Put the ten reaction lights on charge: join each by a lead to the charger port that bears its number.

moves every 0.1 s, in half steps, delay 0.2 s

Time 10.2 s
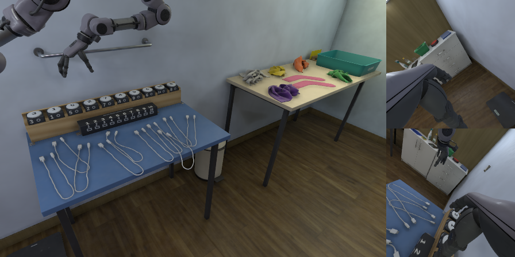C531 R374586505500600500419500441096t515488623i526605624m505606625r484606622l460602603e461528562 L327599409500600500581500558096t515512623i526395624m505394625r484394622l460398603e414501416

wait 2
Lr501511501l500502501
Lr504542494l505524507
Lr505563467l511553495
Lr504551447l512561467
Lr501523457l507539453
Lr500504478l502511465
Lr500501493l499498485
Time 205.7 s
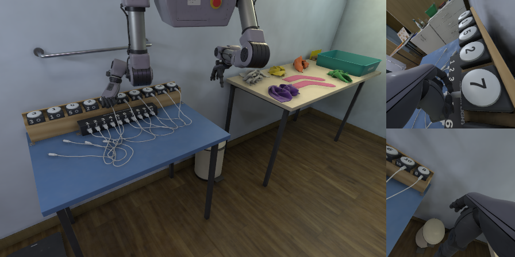C531 R542619578500600500462500592096t515488623i526605624m505606625r484606622l460602603e563553478 L395644534508599506544491589000t512460607i522444610m505455564r488458557l472460552e448580487

L524476431500488500500t502506501m500501507r500501505
L522490412499480503500t502503501m500501507r500502506l500501505
L517504403499476503500m500500505r500501505l500501504
L515512402498474501500m500500503l500501503
L513516403498474501500m500500502l500501502
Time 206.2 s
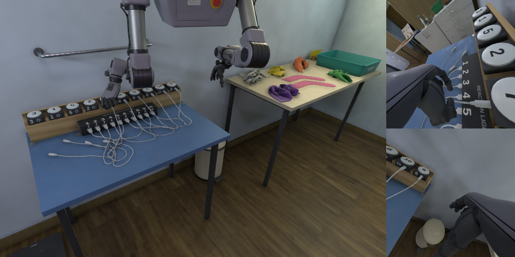C531 R542619577500600500462500592096t515488623i526605624m505606625r484606622l460602603e563553478 L400640518506600507535492593006t514468608i522438609m505456571r489460563l473461557e451576470

L513520403498476501500r500500501
L514532409498476501500m500500501
L510548420498474501500
L507568441499474503500
L506578462499476503500
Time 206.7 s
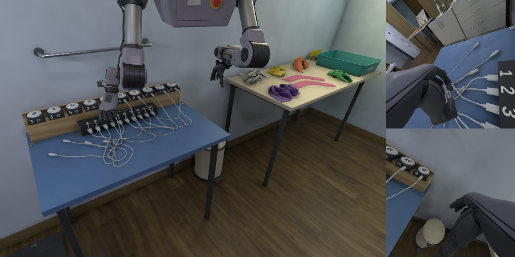C531 R542619577500600500461500592096t515488623i526605624m505606625r484606622l460602603e563553478 L403648491503600507510493599006t515468608i522438609m505456574r489460566l473462559e447568452

L506572479498482501500
L502554490500490500500
L500530496500494500500
L499508498
hold
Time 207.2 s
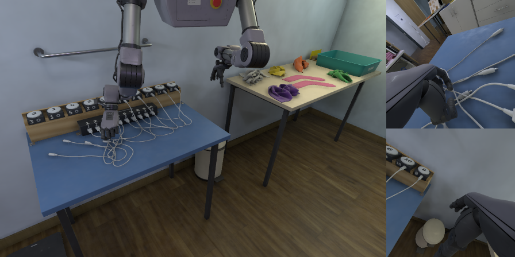C531 R542619578500600500462500592096t515488623i526605624m505606625r484606622l460602603e563553478 L404664485501600506496494600006t515468608i522438609m505456574r489460566l473462559e446570456

hold
L499492512504514503500
L496482524506528504500
L499478530507534505500
L496478533507536505500
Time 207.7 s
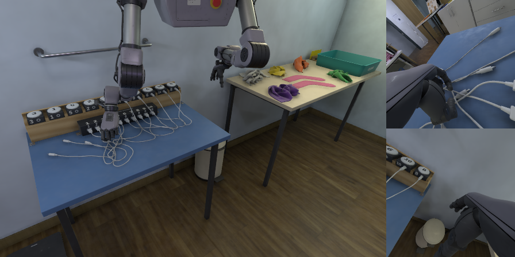C531 R542619577500600500462500592096t515488623i526605624m505606625r484606622l460602603e563553478 L403662487500600508505492600006t515468608i522438609m505456574r489460566l473462559e448570455

L497480530507536505500
L497480530507536505500
L496478529509534505500
L497478530509534505500
L495478531507534505500
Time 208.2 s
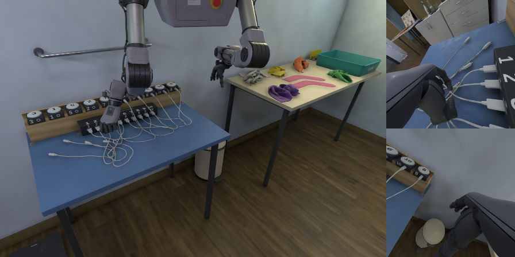C531 R542619577500600500462500592096t515488623i526605624m505606625r484606622l460602603e563553478 L402657496500599515537486592006t515468608i522438609m505456574r489460566l473462559e455568453

L497480530508534507500
L495482531509534505500
L495484531509534505500
L494486534507534505500
L496492533507534505500
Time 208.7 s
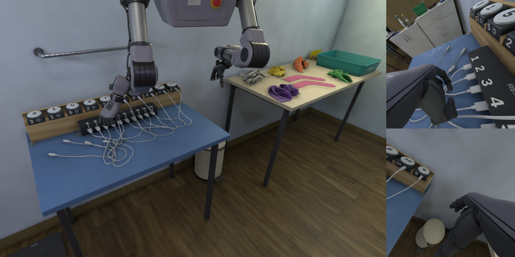C531 R542619577500600500462500592096t515488623i526605624m505606625r484606622l460602603e563553478 L401651504501598521564483575006t515468608i522438609m505456574r489460566l473462559e459566451

L497506530509530505500
L496516524506524504500
L499514516504514503500
hold
hold
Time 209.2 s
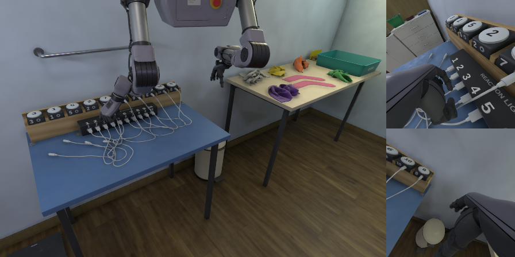C531 R542619577500600500462500592096t515488623i526605624m505606625r484606622l460602603e563553478 L400653512503597526581482556006t515468608i522438609m505456574r489460566l473462559e460566452

hold
L507486488498486496500
L514472473496472495500
L516470464493466495500
L513476458491466495500
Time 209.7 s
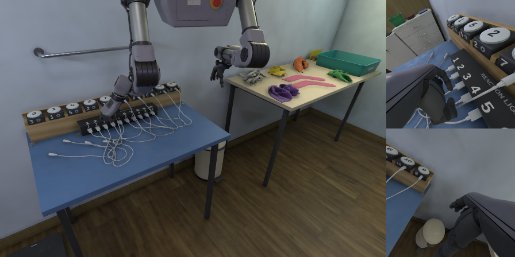C531 R542619577500600500462500592096t515488623i526605624m505606625r484606622l460602603e563553478 L402650509503597525575481564006t515468608i522438609m505456574r489460566l473462559e461566451

L507484454491466495500
L503488452491466495500
L502496453491468495500
L501502451490466494500
L500514453492466493500
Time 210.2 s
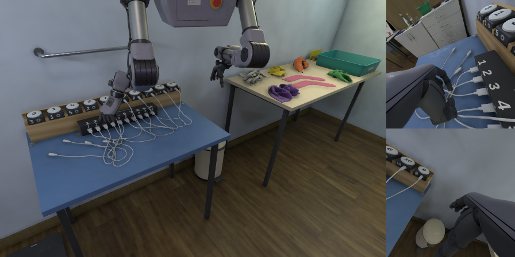C531 R542619577500600500462500592096t515488623i526605624m505606625r484606622l460602603e563553478 L404646497500598518551484585006t515468608i522438609m505456574r489460566l473462559e459563447

L499524461493468495500
L499534471491468495500
L498542479491466495500
L499548485493466495500
L499548489493466495500
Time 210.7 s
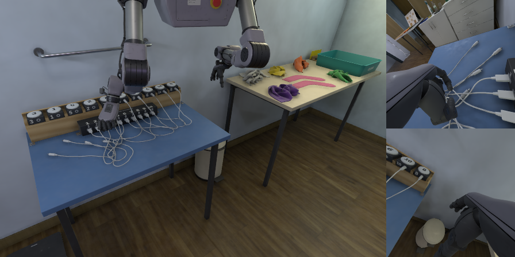C531 R542619577500600500462500592096t515488623i526605624m505606625r484606622l460602603e563553478 L404653487499599511522489597006t515468608i522438609m505456574r489460566l473462559e452565448

L499546494493470495500
L500542496494476496500
L500526496
hold
L500500500500500500500
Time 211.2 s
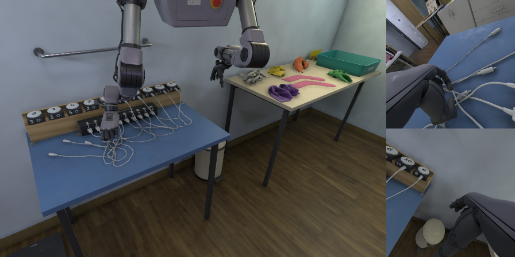C531 R542619578500600500462500592096t515488623i526605624m505606625r484606622l460602603e563553478 L403664485501600506499494600006t515468608i522438609m505456574r489460566l473462559e446570455

hold
L500500500
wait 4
L473492486
L446482471
L419470457
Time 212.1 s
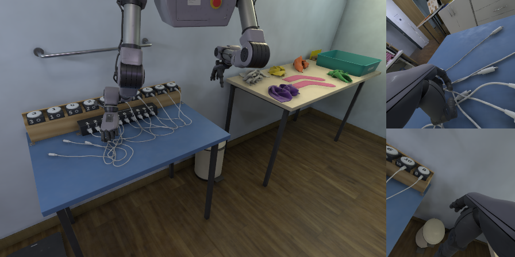C531 R542619578500600500462500592096t515488623i526605624m505606625r484606622l460602603e563553478 L403664485501600506499494600006t515468608i522438609m505456574r489460566l473462559e445569454

L414468451499502498500
L411468450
L409466449500502500500
L407466450
L408468447500502500500
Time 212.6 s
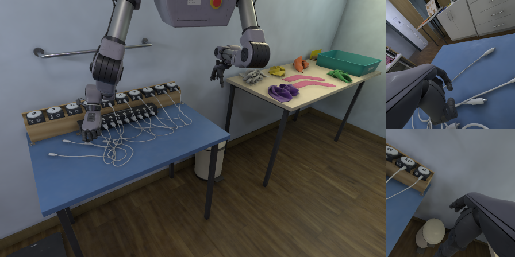C531 R542619577500600500461500592096t515488623i526605624m505606625r484606622l460602603e563553478 L382656473501600506499494600006t515468608i522438609m505456574r489460566l473462559e422558444

L406474448
L409486451500502500500
L422522458
L442558468
L470570484
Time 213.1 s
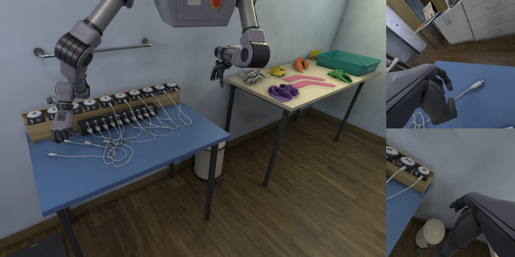C531 R542619577500600500461500592096t515488623i526605624m505606625r484606622l460602603e563553478 L357651459501600506501494600006t515468608i522438609m505456574r489460566l473462559e405548444

L485560492498502501500
L496536497
hold
hold
hold
